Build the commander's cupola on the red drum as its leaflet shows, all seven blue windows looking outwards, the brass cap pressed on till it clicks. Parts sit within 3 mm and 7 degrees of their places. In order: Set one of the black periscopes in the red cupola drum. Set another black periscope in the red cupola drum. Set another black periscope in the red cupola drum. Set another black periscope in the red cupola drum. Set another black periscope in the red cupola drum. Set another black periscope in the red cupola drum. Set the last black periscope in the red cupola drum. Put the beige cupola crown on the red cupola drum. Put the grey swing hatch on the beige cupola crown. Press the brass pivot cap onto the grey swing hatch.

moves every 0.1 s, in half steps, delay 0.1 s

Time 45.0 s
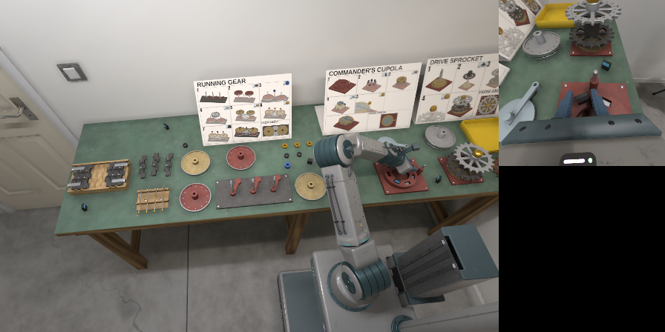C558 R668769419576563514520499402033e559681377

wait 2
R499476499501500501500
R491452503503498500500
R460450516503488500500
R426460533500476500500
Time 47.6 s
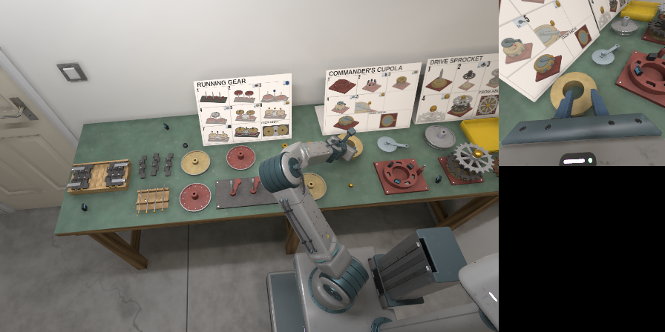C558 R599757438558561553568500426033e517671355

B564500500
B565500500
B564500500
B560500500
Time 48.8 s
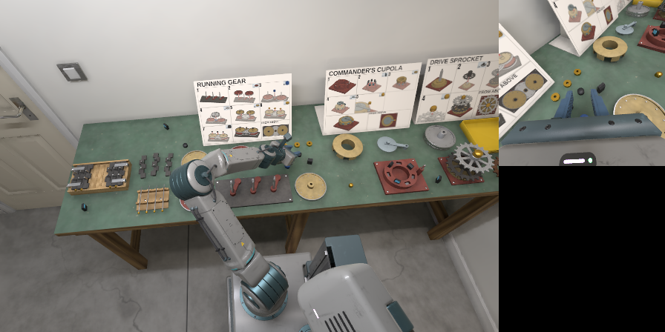C558 R543757433558561553567500426033e458671350

hold
hold
hold
R476492498500492500505
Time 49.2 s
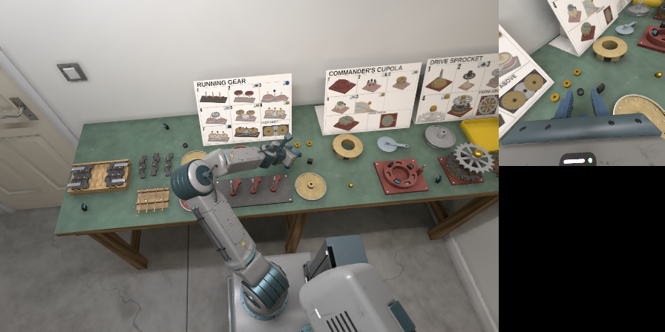C558 R543757433558561553568500426033e458671350

R451482498500482500500
R425470494501474499500
R411466494501468499500
R398466498501464499500
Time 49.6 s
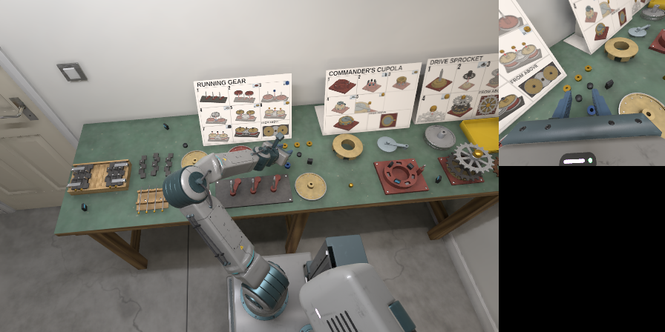C558 R531752433550561562578500437038e455668343

R395468501501464499500
R394474505501464499500
R395478509501464499500
R394484514503464500500
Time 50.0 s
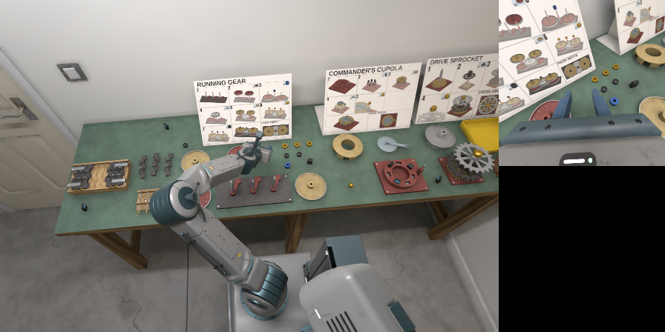C558 R508746433532559574592500461038e451662328

R391488519503462500500
R389492523501462501500e506490486
R391496528501464501500e509492497
R392502532503464500500e501502507
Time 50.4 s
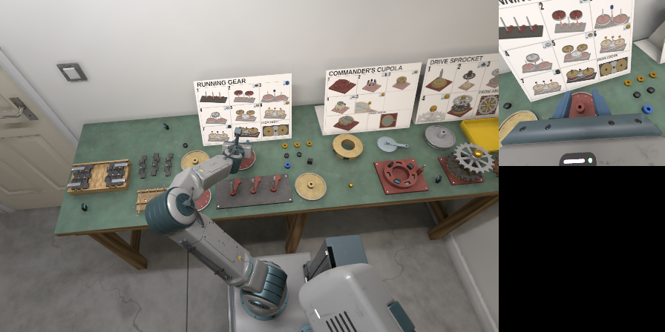C558 R484743437510558581599500488038e450660322

R392506535501464499500e497510517
R395510538501464499500e495514524
R396512539501466501500e494520531
R399516542501466501500e491526537
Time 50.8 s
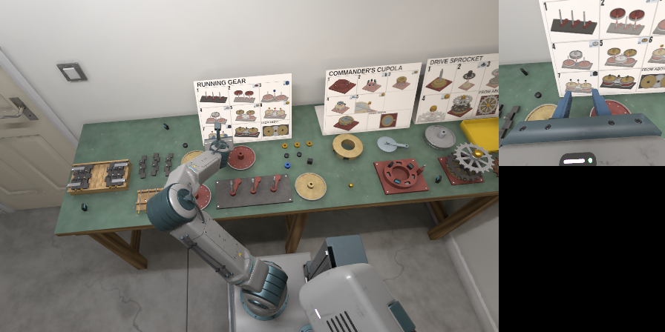C558 R463745444491557581599499511038e449662325

R400520543501468501500e491532542
R403524546501468501500e491536548
R406526549501468501500e490542554
R408530552501470501500e490550556
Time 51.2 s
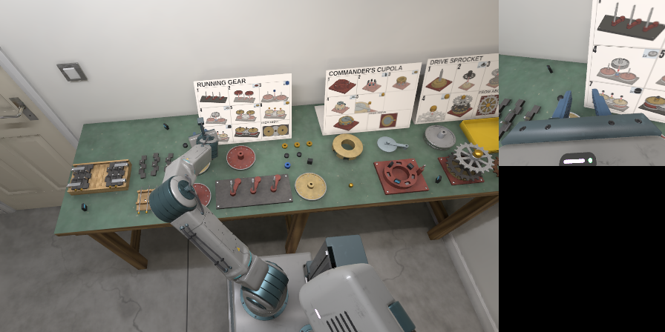C558 R438750455469557576592500538038e447668334

R410532553501472501500e493556556
R413534553501472501500e496562559
R416534554501472501500e499566562
R420534552501474501500e503570561
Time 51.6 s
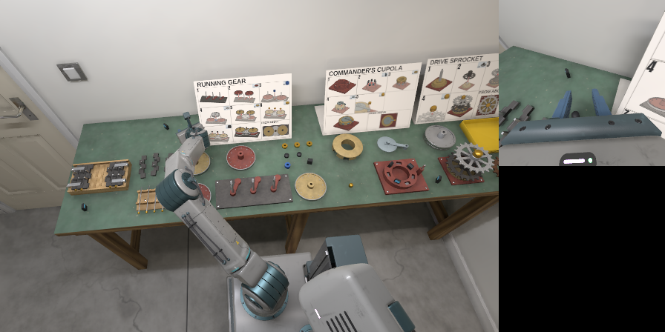C558 R418757466453556568582500557038e446680347

R427532548501478501500
R443526538501482501500
R460518528501486501500
R481508515
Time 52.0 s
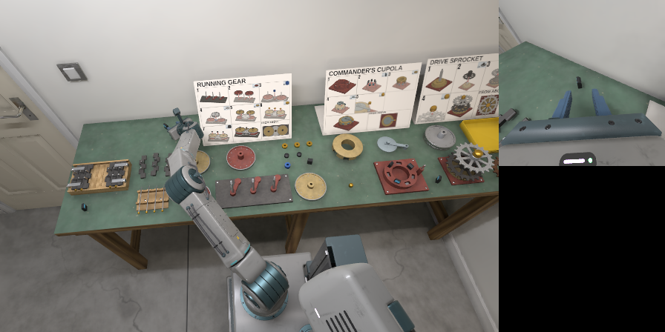C558 R404763476442555560572500569038e447695359

R496502504
hold
hold
hold
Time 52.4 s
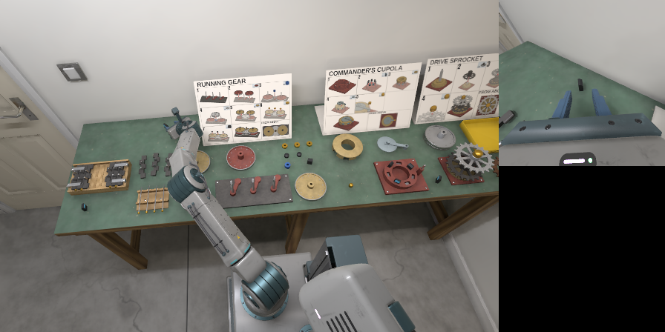C558 R402764477441555559571500570038e447698361

R484504512500504500490
R470510526503506500500
R461520535501508499500
R460520536500510500500
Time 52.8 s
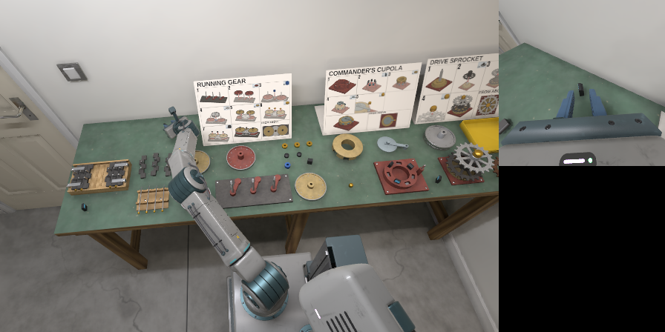C558 R398766481443554562573500568028e446702362

R465520530501510501500
R473522524
R481526515500504500500
R491526511500502500500
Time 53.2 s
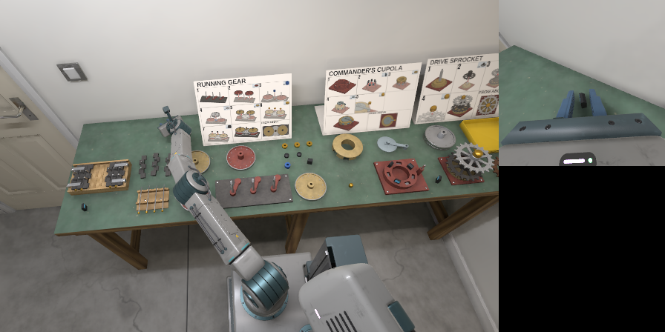C558 R391771487446554565577500564028e447715366

R496516504
R499504501
hold
hold
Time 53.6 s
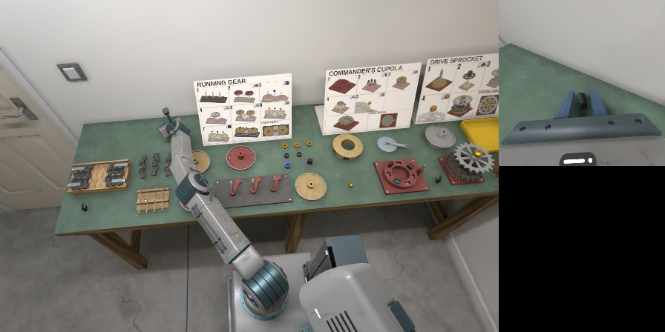C558 R390774488447554565577500564028e447720368

hold
R500500500500500500472
hold
hold
hold
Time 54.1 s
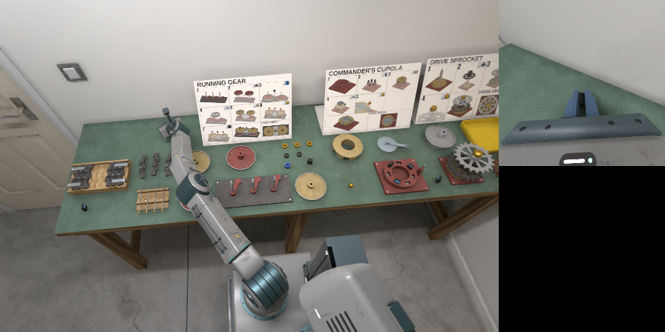C558 R390774488447554565577500564011e447720368

hold
hold
R504478496
R510456487
R530448465
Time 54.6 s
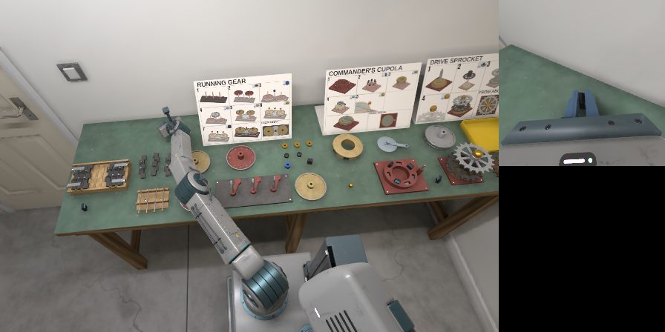C558 R391772488447554565577500564011e447718367

R551458440
R561464425
R568468421499502499500
R576472427499504499500
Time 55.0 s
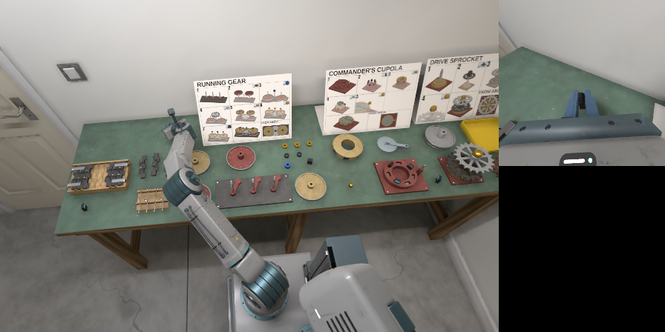C558 R402761474447554565577500563011e444697357

R585472435500508500500
R594474448499516501500
R601478461497522500500
R609480475499526499500
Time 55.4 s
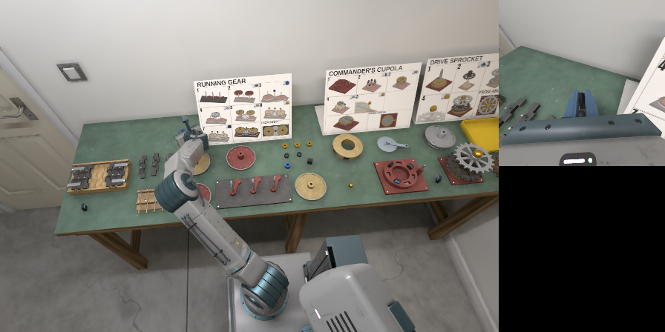C558 R421756461452554570583501556011e445680346

R613482485500530500500
R615482489500532500500
R615482489500532500500
R615484489499532499500
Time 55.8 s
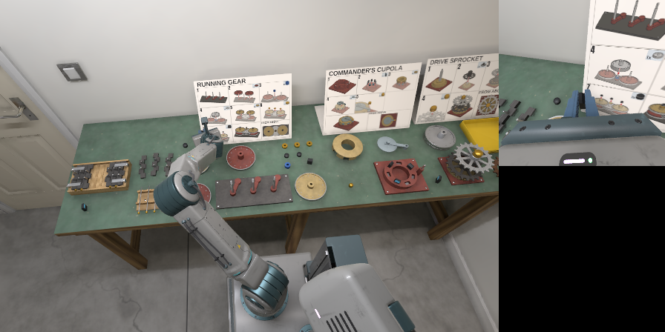C558 R445752457469554578593501537011e448672340

R615484489499534499500
R616484488500534500500
R615486487500532500500
R615488487501532499500
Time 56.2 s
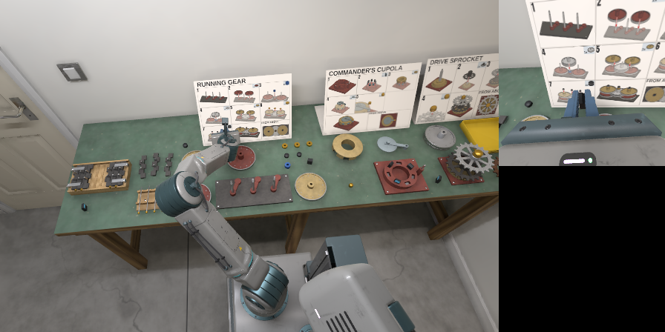C558 R470748455489554583599501513011e451667337

R615488487501532499500
R613490485500532500500
R616492485500532500500
R616494485500532500500
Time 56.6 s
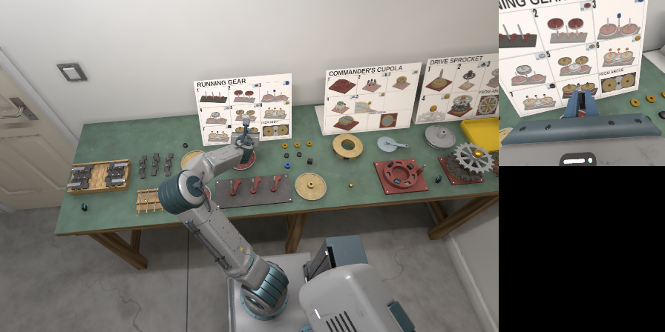C558 R496746452509554584599500489011e453666338

R612496484499532499500
R615496484499534499500
R613498482500534500500
R613500482500532500500
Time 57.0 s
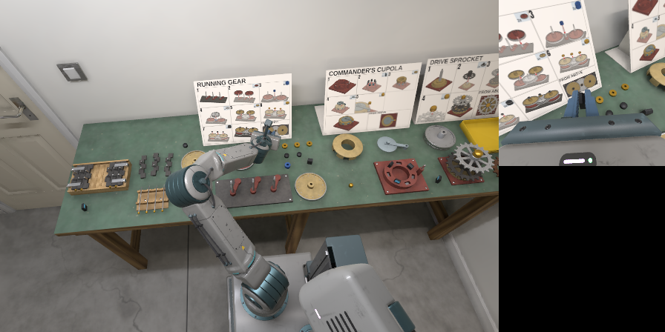C558 R521745448529554579594500465011e457666342

R613498482500532500500
R615498481500532500500
R615498481500532500500
R612500481500532500500
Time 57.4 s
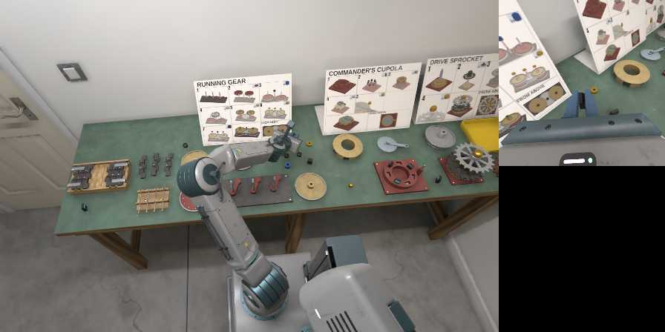C558 R546745444547555569583500444011e463667349

R612500481500532500500
R612500481500532500500
R612500481500532500500
R611504480499532499500
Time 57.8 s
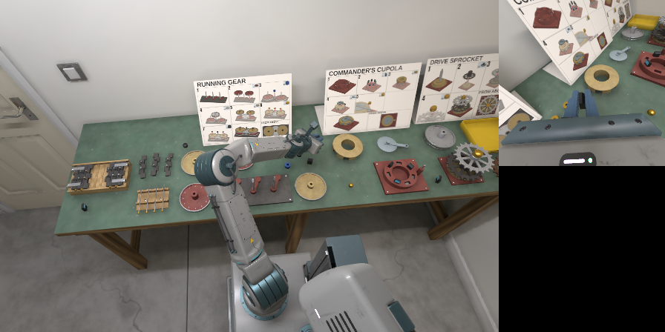C558 R571745440562555556566500425011e474669357

R612506478499532499500
R611506480501532499500
R609506478501532499500
R609510478500532500500
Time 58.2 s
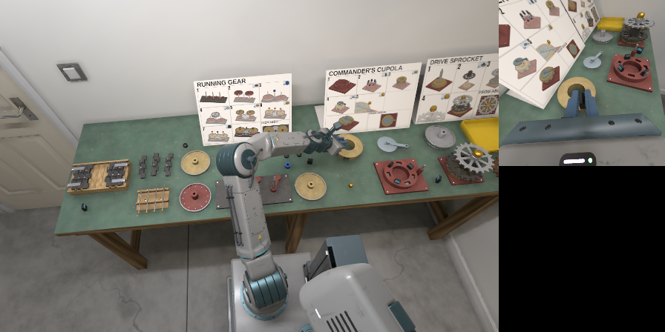C558 R596746436575554539546500411011e487672366

R609512478500532500500e579528533
R609514478500530500500e577534531
R606514481500530500500e582538527
R608514479500532500500e586544523
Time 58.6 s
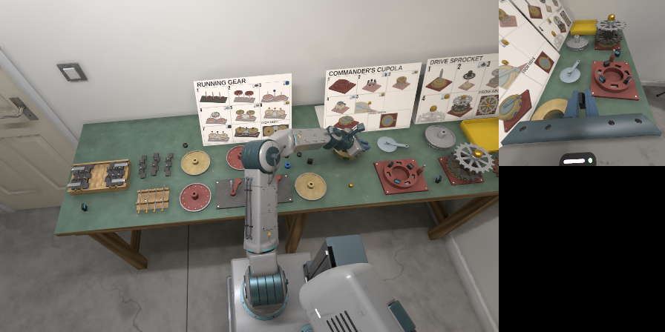C558 R620749431582554520523500403011e505678373

R607514478500532500500
R604514478500530500500
R599516479501528499500
R587520483501524499500
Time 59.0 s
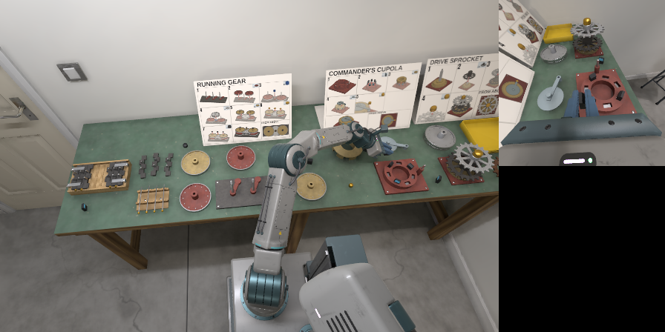C558 R643752426584555499499500400011e525688377

R568524487500520500500
R543530492500512500500
R521534496500506500500
R507524499
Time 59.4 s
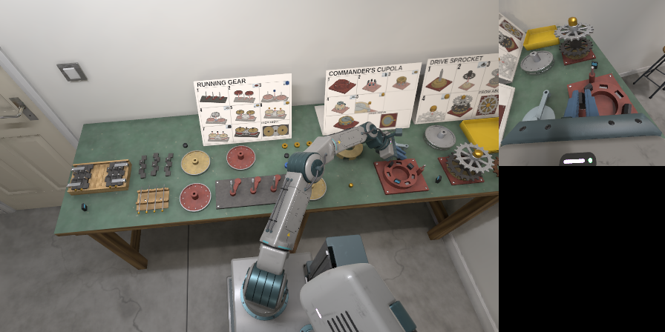C558 R656759424583555489486500401011e540701377

hold
hold
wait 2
R500502500
R503506500
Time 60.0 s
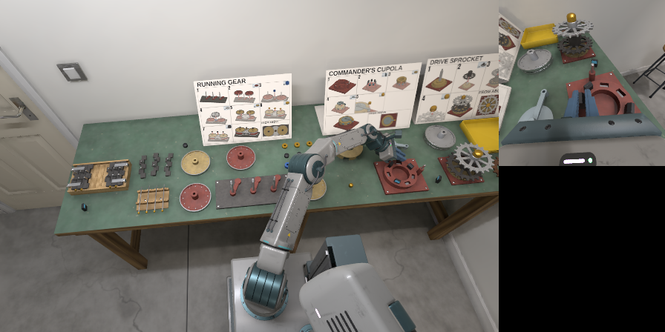C558 R657761424583555488486500401011e542704378

R504508501499500499500
R507510502
R507510502
R506508500
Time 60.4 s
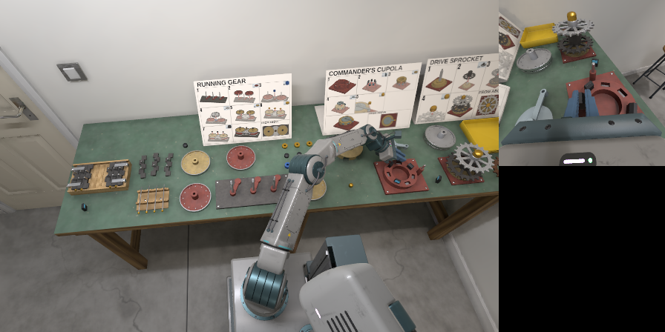C558 R658762424583554488486499401011e543706378

R504508501
R503508500
R501508499
R499506499
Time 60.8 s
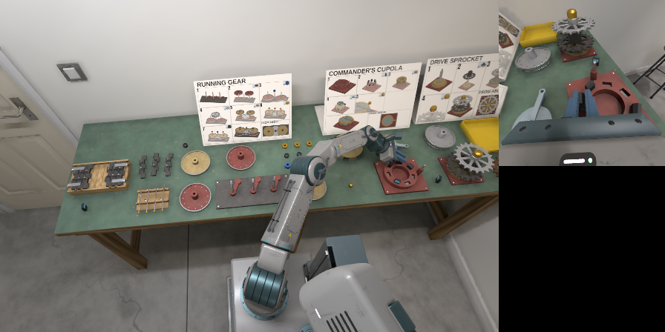C558 R659764424583554488486499401011e544708378

R499506501
R500506500
R500506500
R500508500
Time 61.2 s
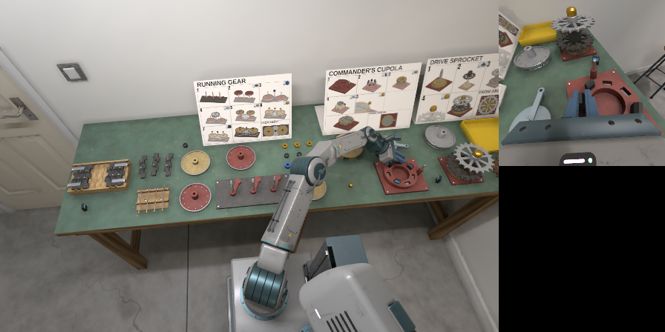C558 R659766424583554488486499401011e544708378

R500508500
R500508500
R500508500
R500508500
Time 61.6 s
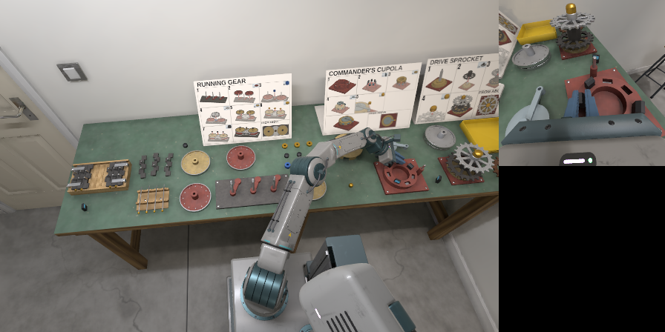C558 R659767424583554488486499401011e544709379

hold
hold
R500504500500500500510
R500504500500500500509
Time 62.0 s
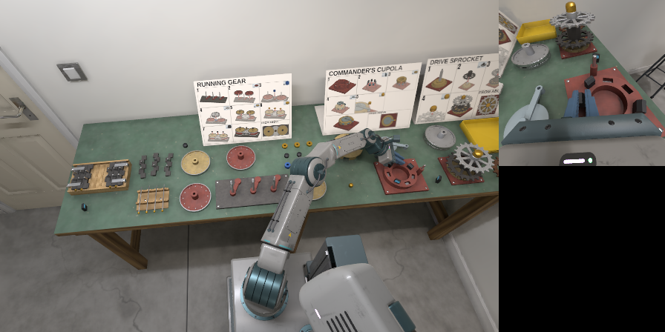C558 R659768424583554488486499401011e544710379

R500502500
hold
hold
hold
R497476500
